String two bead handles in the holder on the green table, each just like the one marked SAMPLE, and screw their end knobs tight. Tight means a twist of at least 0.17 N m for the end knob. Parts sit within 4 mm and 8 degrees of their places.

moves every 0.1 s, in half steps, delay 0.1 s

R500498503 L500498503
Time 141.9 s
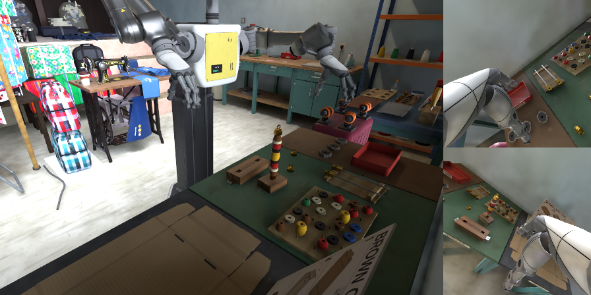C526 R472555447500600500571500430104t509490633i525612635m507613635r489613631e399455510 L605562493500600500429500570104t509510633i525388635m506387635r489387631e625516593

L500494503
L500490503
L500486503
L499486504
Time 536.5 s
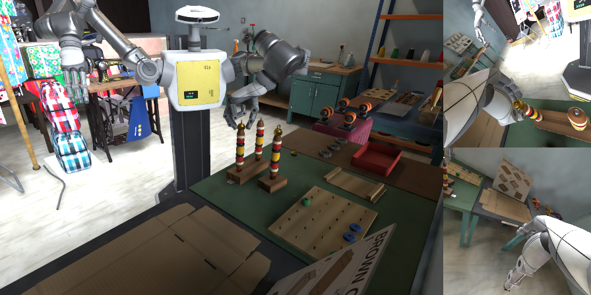C526 R390555459500600500535500406104t509490633i525612635m507613635r489613631e351483561 L518574445500600501599500488027t515471634i526427636m507430635r489453560e574535518

L501498503500482500500r500501506e514494511
L503498504500458500500r500500505
L503498504498428499500e558474546
L503498504497406501500r500500502
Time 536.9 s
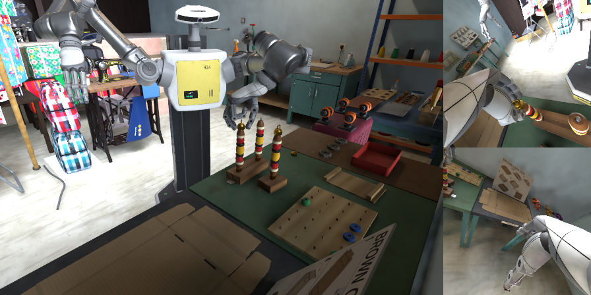C526 R390555459500600500535500406104t509490633i525612635m507613635r489613631e351482561 L518574445500600501600500502027t515471634i526427636m507428636r489456569e578533520

L500496504497398501500
L500496504496398503500e531432551
L498498504496400503500
L498498504497402501500
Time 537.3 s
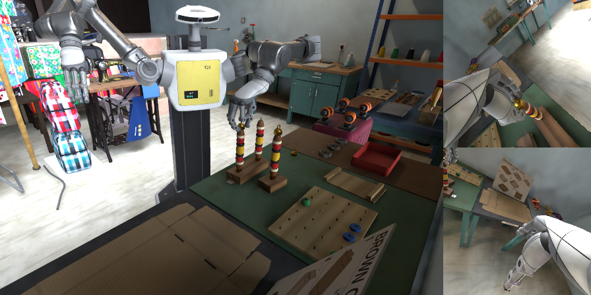C526 R390555459500600500535500406104t509490633i525612635m507613635r489613631e351483561 L518574445501600501581498558027t515471634i526427636m507428636r489456571e588522532

L500498504497402501500
L501498503497398501500
L501498503497396501500e450470474
L499498502498398499500
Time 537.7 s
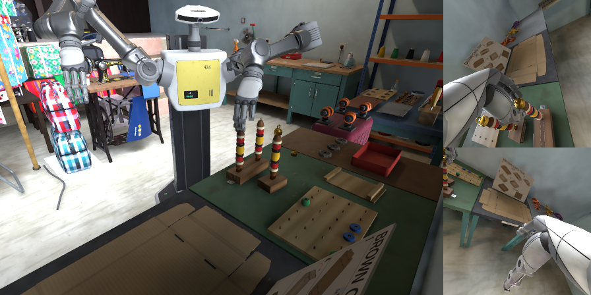C526 R390555459500600500535500406104t509490633i525612635m507613635r489613631e351482561 L518574445499600501515499599027t515471634i526427636m507428636r489456571e585512534

L499496502499398497500e421470457
L499498502499398497500
L501496503499396497500e401478452
L501498503502396496500
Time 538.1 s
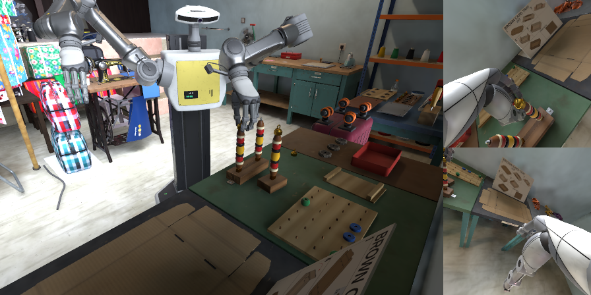C526 R390555459500600500535500406104t509490633i525612635m507613635r489613631e351483561 L518574445498600500445499583027t515471634i526427636m507428636r489456571e571507527

L501496503502396496500
L498498504502416496500
L500498504500454496500
hold
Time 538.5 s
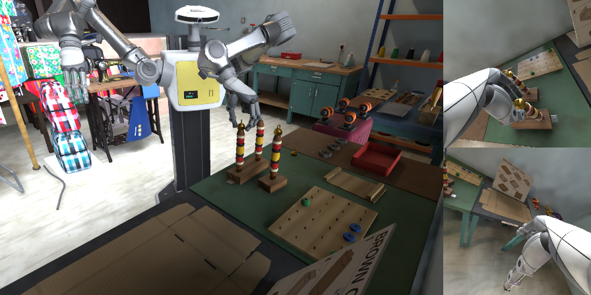C526 R389555459500600500535500406104t509490633i525612635m507613635r489613631e351482561 L518574445499600500404499529027t515471634i526427636m507428636r489456571e553506518

hold
L501496503500500500500
L499498502t501497500i500503500m500503500
Lt501495500i500506500m500506500
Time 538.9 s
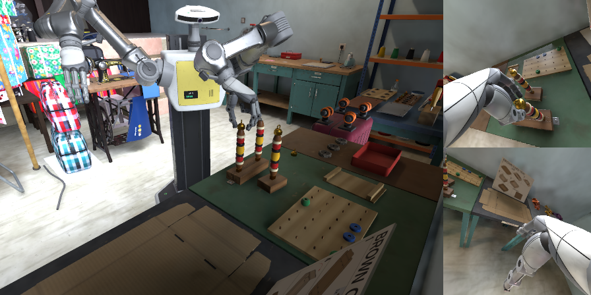C526 R390555459500600500535500406104t509490633i525612635m507613635r489613631e351482561 L518573445500600499403500523027t515471634i526427636m507428636r489456571e551506517

Lt501495500
Lt501495500i500506500m500506500
Lt500500499i500501500m500506500
Lt500498499i499502499m500502499
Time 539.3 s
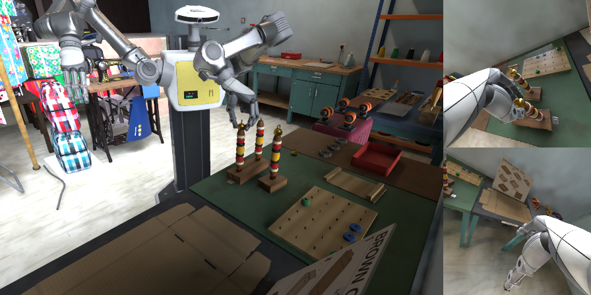C526 R390555459500600500535500406104t509490633i525612635m507613635r489613631e351483561 L518574445500600500403500523019t515468635i526432636m507433636r489456571e551506517

Lt501492498i499504498m500502498r500500499
Lt501487498i499505499m500502498r500500497
L501498503500506500500t501488497
L501498503500520500500t501490498i499505499m499504499r500500497e510494507
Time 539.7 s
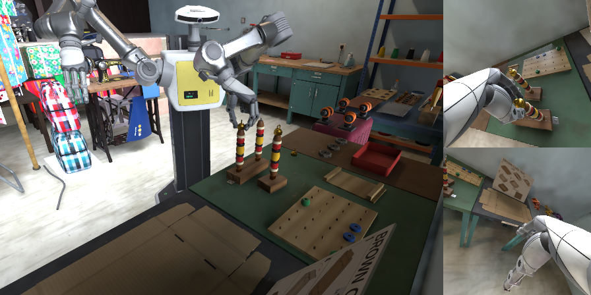C526 R390555459500600500535500406104t509490633i525612635m507613635r489613631e351483561 L518574445500600500403500523018t516467634i526433635m507434635r489456570e551506517

L503498504502542501500t501491497i499506498m499505498r500500497
L503498504502572501500t501491498i499507498r500500497
L503498504499592502500t501489497r500500497
L501498503499602502500t501488497i499507498r500499497e592512540
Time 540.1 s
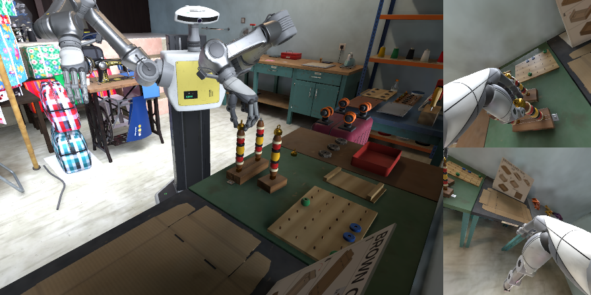C526 R389555459500600500535500406104t509490633i525612635m507613635r489613631e351483561 L518574445501600501413500550017t516467634i526433636m506435635r489456566e558505521

L501498503499604502500t501487496r500499497
L501498503499606502500t501487496r500499497e586526542
L501498503499604502500t501487496r500499498
L501498503501604503500t501488497i499508498m500505498
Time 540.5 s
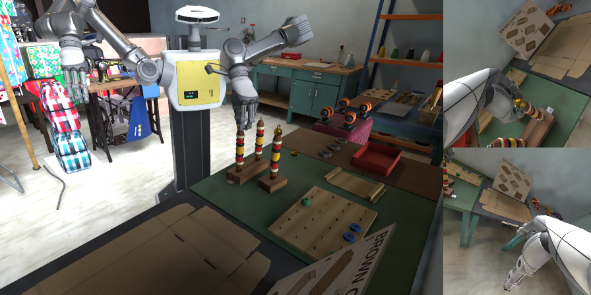C526 R390555459500600500535500406104t509490633i525612635m507613635r489613631e351483561 L518574445501600501469500595016t516466634i526433636m506435635r489455562e576508529

L503498504501602503500t500488497r500499499
L503498504500602504500t500488496r499499499
L501498503498600504500t500487496m500504498
L502498501498600504500t500487496
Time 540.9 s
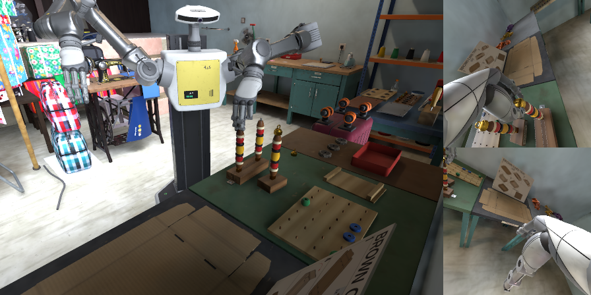C526 R390555459500600500535500406104t509490633i525612635m507613635r489613631e351483561 L518574445502600501540498592016t516467634i526433636m506435635r489454561e587515534

L501498503501600503500t500487496
L499498502502602501500t500488497
L498498504502604501500t500488497m500504499e447558439
L498498504502604501500t500488497
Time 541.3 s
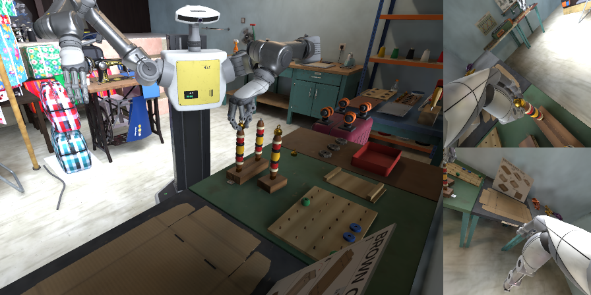C526 R390555459500600500535500406104t509490633i525612635m507613635r489613631e351483561 L518574445501600499590499543016t516466634i526433636m506435635r488454560e586527528

L498496504504596502500t500487497
L497498505504560502500t500487496i498508497
L499498506502524501500t500487496
Lt500487496
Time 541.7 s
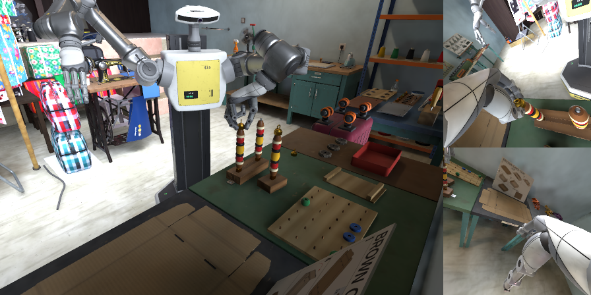C526 R390555459500600500535500406104t509490633i525612635m507613635r489613631e351483561 L517574445500600500599500483016t516466634i526433636m506435635r488454560e573534517

Lt500488496
Lt500488496
Lt500488497
Lt500494499i499504499m500502499
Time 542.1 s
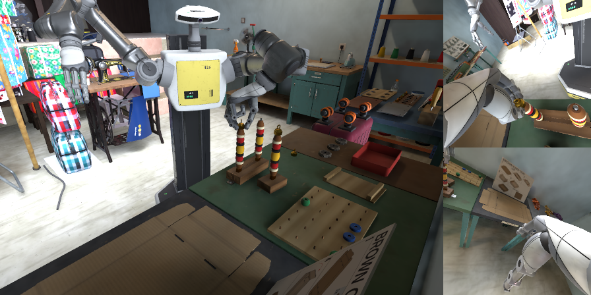C526 R390555459500600500535500406104t509490633i525612635m507613635r489613631e351483561 L518574445500600500598500482016t516466634i526433636m506435635r488454560e572534517

Lt500499500i500499500m500499500
Lt500500499
Lt500500499i500499500m500499500
Lt500501500i500499500m500499500
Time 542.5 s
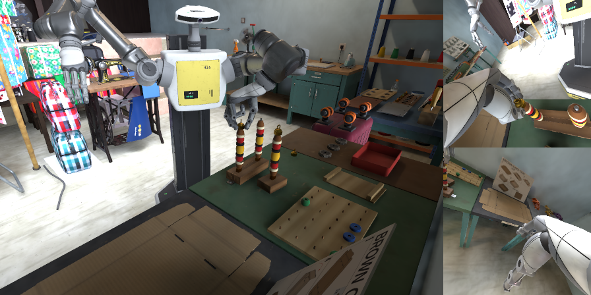C526 R390555459500600500535500406104t509490633i525612635m507613635r489613631e351483561 L518574445500600500598500482019t516468634i526431636m506434635r488454560e572534517

Lt500501500i500499500m500498500
Lt499505500i500495500m500494500r500501501
Lt499504500i500496500m500494500r500502505
Lt500502500i500498500r501501506
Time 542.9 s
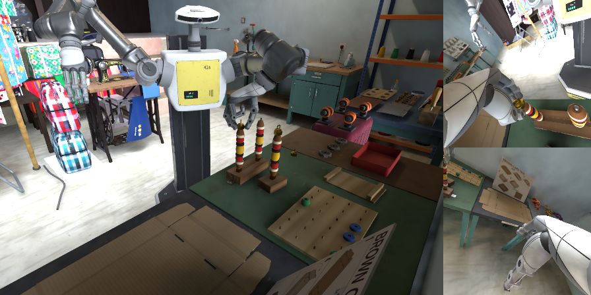C526 R390555459500600500535500406104t509490633i525612635m507613635r489613631e351483561 L518574445500600500598500481025t515471634i526428636m506430635r488454561e572534517

Lr501500507
L501498503500492500500r501501506
L501498503500480500500r500501505e514492509
L503498504500454500500r500501503
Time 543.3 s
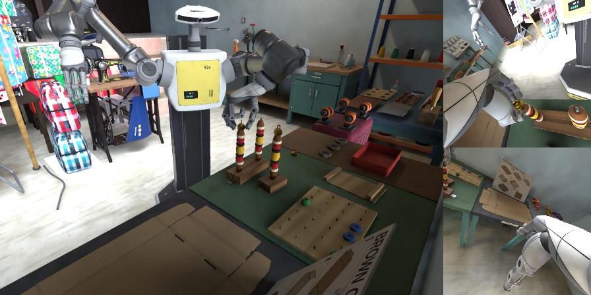C526 R390555459500600500535500406104t509490633i525612635m507613635r489613631e351483561 L517574445500600500599500485028t515472634i526427636m506427635r490456569e573534517

L503498504498420499500
L503498504498396499500e570454563
L503496504497388501500
L500496504496392503500e526412557
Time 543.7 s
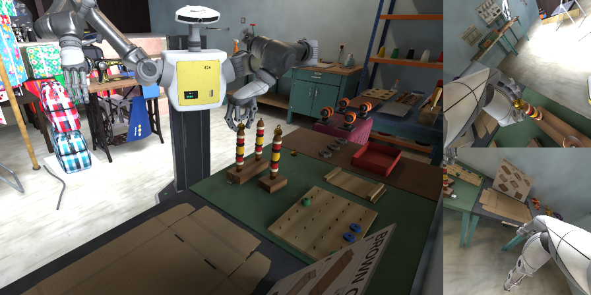C526 R390555459500600500535500406104t509490633i525612635m507613635r489613631e351483561 L518574445502600501591498542028t515472634i526427636m506427635r489456571e583528526

L498498504496398503500
L498498504496402503500
L500498504497400501500e471442508
L501498503497398501500
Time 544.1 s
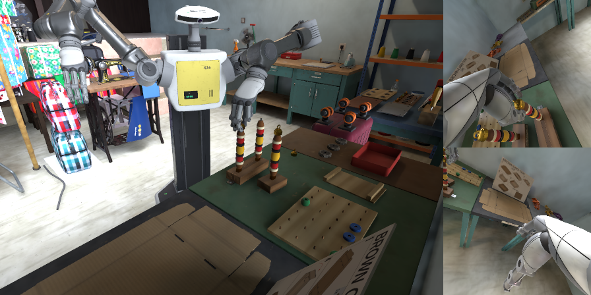C526 R389555459500600500535500406104t509490633i525612635m507613635r489613631e351483561 L518574445500600501540499592028t515472634i526427636m506427635r489456571e585511535

L499498502498394499500
L499498502498400499500e434470466
L499496502496438498500
L502496501497476496500
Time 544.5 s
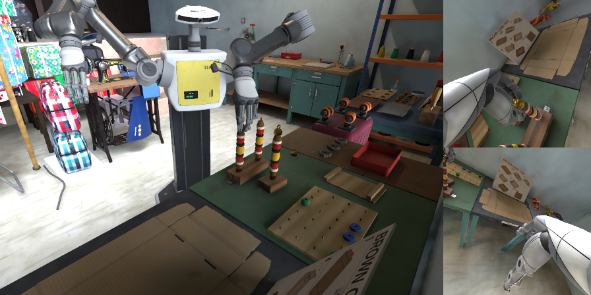C526 R390555459500600500535500406104t509490633i525612635m507613635r489613631e351483561 L517574445499600501471499596028t515472634i526427636m506427635r489456571e576504532

hold
hold
L500500504500500500500
hold
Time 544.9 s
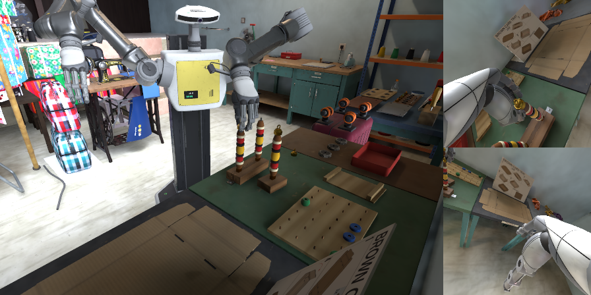C526 R390555459500600500535500406104t509490633i525612635m507613635r489613631e351482561 L518574445500600500467500594028t515472634i526427636m506427635r489456571e573502531

hold
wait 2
Lt500497500i500505500m500504500
Lt501496500i500507500m500505500
Lm500505500
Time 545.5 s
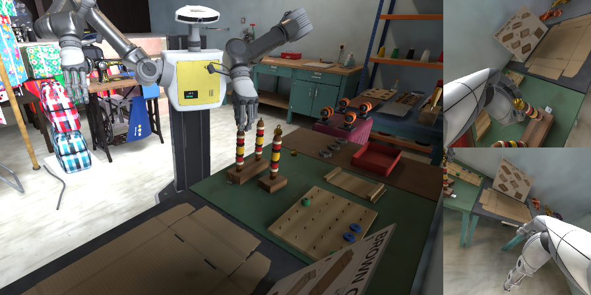C526 R390555459500600500535500406104t509490633i525612635m507613635r489613631e351483561 L518574445500600500467500594027t515471634i526428636m506428635r489456571e573502530

Lt501496501i500507500m500505500
Lt500501500i500502499m500505500
Lt500499499i499503499m500501499
Lt501486495i498507497m500505497r500500499
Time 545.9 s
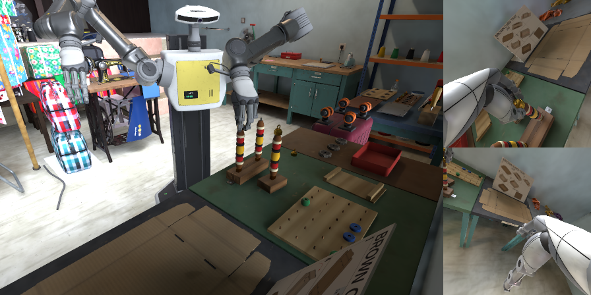C526 R390555459500600500535500406104t509490633i525612635m507613635r489613631e351483561 L517574445500600500467500594019t515469635i526435636m506434636r489456571e573502530

Lt503473491i498512496m500509495r500500497
Lt504466487i497516494m500514493
L501498503t503469488r500500497
Lt503470488i497517494m499515493r500500497
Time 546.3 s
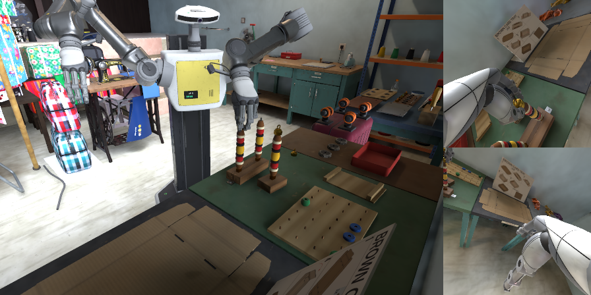C526 R390555459500600500535500406104t509490633i525612635m507613635r489613631e351483561 L518574445500600500467500594016t516467634i526435635m507434635r489456569e573502530

Lt503470488r500500497
Lt503470488r500500497
Lt503470488r500499497
Lt503470488r500499497
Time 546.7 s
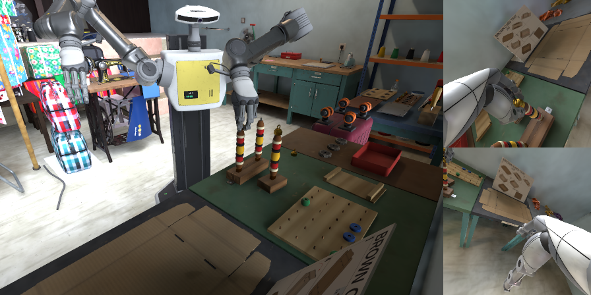C526 R390555459500600500535500406104t509490633i525612635m507613635r489613631e351483561 L518574445500600500467500594015t516466634i527436636m506434635r489456566e573502530

Lt503470488r500499497
Lt503470488
Lt503470488r500499498
Lt503470488
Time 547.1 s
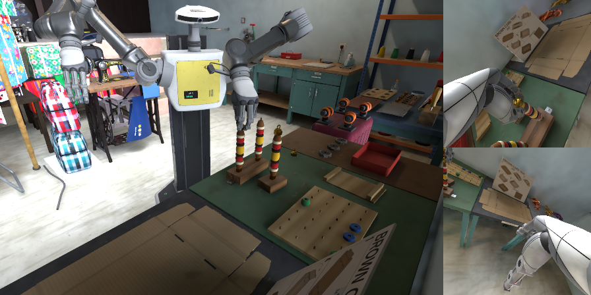C526 R390555459500600500535500406104t509490633i525612635m507613635r489613631e351483561 L518574445500600500467500594015t516466634i527436636m506435635r489455561e573502530

L503498504500508500500t503470488r499498499
L503498504500520500500t503470488m500514494
L503498504500538500500t503470488
L500498504500556500500t503470488
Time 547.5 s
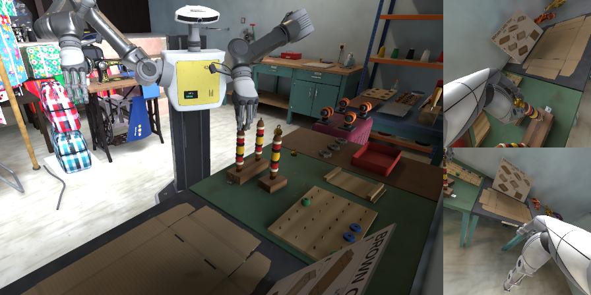C526 R390555459500600500535500406104t509490633i525612635m507613635r489613631e351483561 L518574445500600500476500597015t516466634i527436636m507434635r489453560e574503531

L502498505500568500500t503470487e540520519
L502498505502570501500t503470487
L503498504499556502500t503470487
L501498503499530502500t503470488m498515493
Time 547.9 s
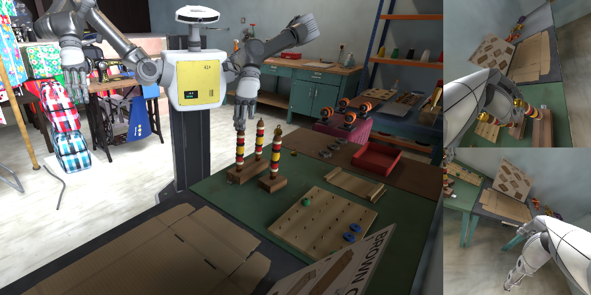C526 R390555459500600500535500406104t509490633i525612635m507613635r489613631e351483561 L518574445501600501516499599015t516466634i527436636m508434635r488453560e582506535

L501498503t503470488
Lt503470488
Lt503470488
L501498503500508500500t503471488
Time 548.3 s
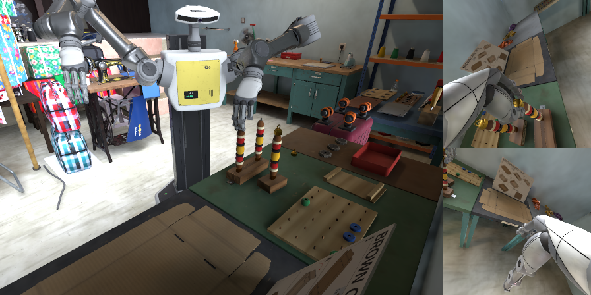C526 R390555459500600500535500406104t509490633i525612635m507613635r489613631e351483561 L518574445500600500529500596014t516466633i527436636m505434635r488453560e584508536

L503498504500520500500t503471488
L503498504500532500500t503471488
L503498504500538500500t503471488e505512498
L503498504500540500500t503471488
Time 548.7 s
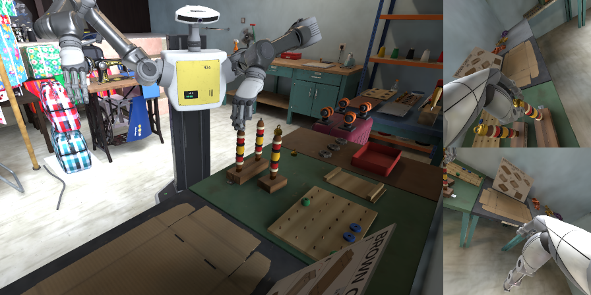C526 R390555459500600500535500406104t509490633i525612635m507613635r489613631e351483561 L518574445501600500540500591014t516466633i527436636m505434635r488453560e585509536

L501498503502542501500t503471488i495517493
L501498503502534501500t503471488
Lt503471488m501513494
Lt503471488
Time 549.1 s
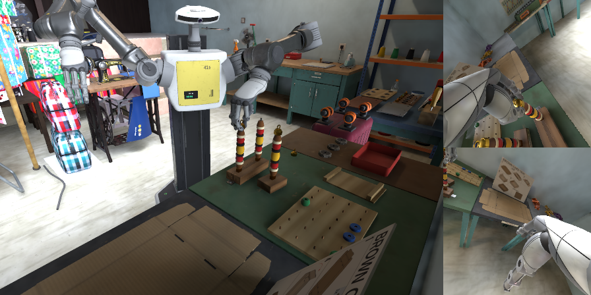C526 R390555459500600500535500406104t509490633i525612635m507613635r489613631e351483561 L518574445500600500565500576014t516466633i525435636m505435635r488453560e586513535

Lt502471488
Lt502471488
L503498504500508500500t502471488
L503498504500522500500t502471488
L503498504500534500500t502471488
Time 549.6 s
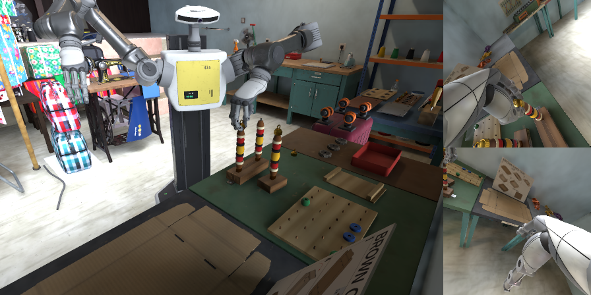C526 R390555459500600500535500406104t509490633i525612635m507613635r489613631e351483561 L518574445500600500566500575015t516466633i525435636m506435635r488453560e587514535

L501498503500540500500t502471488
L501498503500542500500t502471488
L501498503500542500500t502471488e489532477
L501498503500532500500t502471488
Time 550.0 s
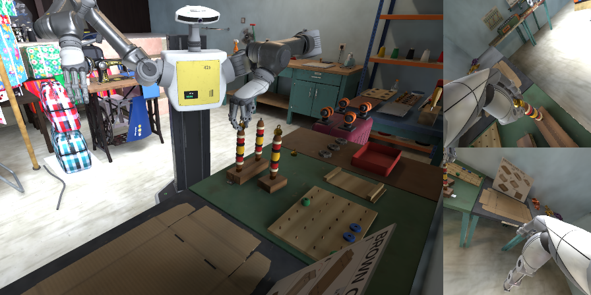C526 R390555459500600500535500406104t509490633i525612635m507613635r489613631e351483561 L518574445500600500583500556015t516466633i525435636m506435635r488453560e587521532

L501498503500518500500t501471488i497519492
Lt501471488
Lt501471488
Lt501471488
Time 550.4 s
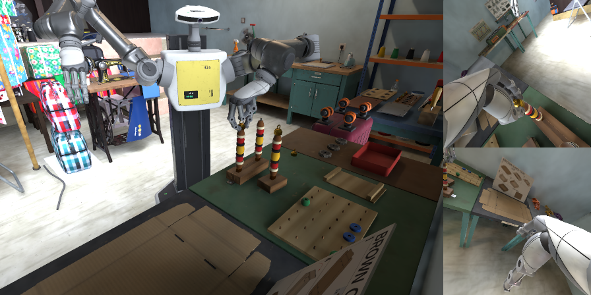C526 R390555459500600500535500406104t509490633i525612635m507613635r489613631e351483561 L518574445500600500590500543015t516466633i525435636m506435635r488453560e586524529

L501498503500508500500t501471488
L503498504500520500500t501471488
L503498504500532500500t501471488
L501498503500538500500t501471488
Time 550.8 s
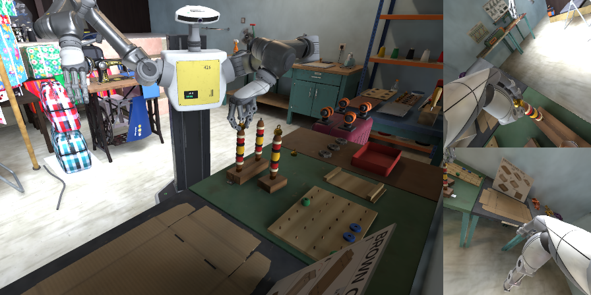C526 R390555459500600500535500406104t509490633i525612635m507613635r489613631e351483561 L518574445500600500592500540015t516466633i525435636m506435635r488453560e585525528

L500498504500532500500t500471488
Lt500474490i497519493m500509496
L502498505501506498500t500472489i497520492
Lt500471488i497521492m500510495
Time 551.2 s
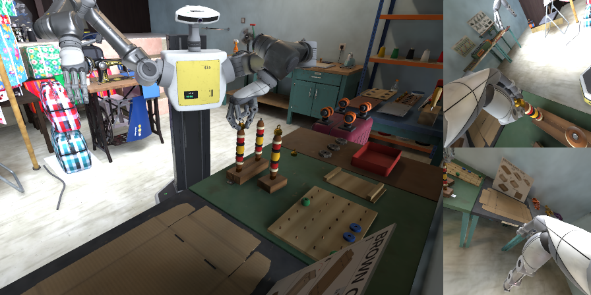C526 R390555459500600500535500406104t509490633i525612635m507613635r489613631e351483561 L518574445500600500598500519014t516466633i525433636m506437634r488453560e582529525

Lt500471488
Lt500471488
Lt500485495i498511496m500505498
Lt500501500i499500500m500500501
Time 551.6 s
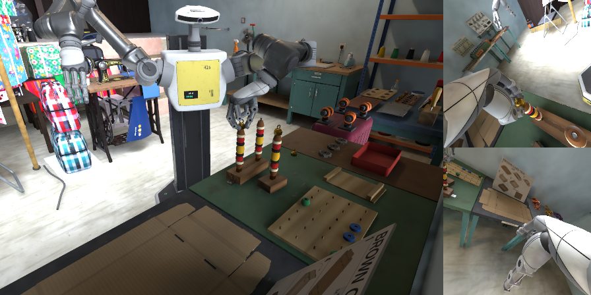C526 R390555459500600500535500406104t509490633i525612635m507613635r489613631e351483561 L518574445500600500598500518014t516466633i527434636m506437634r488453560e582529525

Li499499500m500499500
Lm500499500
Lt500500499i500499500m500498500
Lm500498500
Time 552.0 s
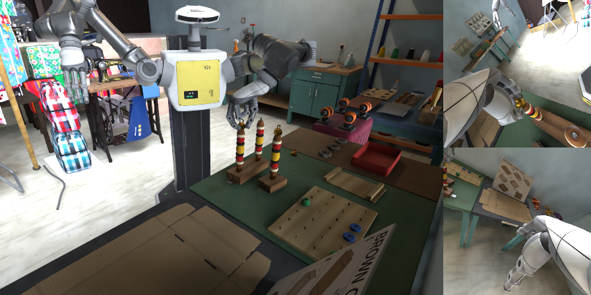C526 R390555459500600500535500406104t509490633i525612635m507613635r489613631e351483561 L518574445500600500598500518019t516468634i526431636m506436635r488453560e582529525

Lt499504500i500495500m500494500
Lt499506501i499494499m500492500r500502505
Lt499504501i499496499m501494501r500501505
Lt500501500i500499499r500501506
L501498503500494500500t500499500i500501500r501501506
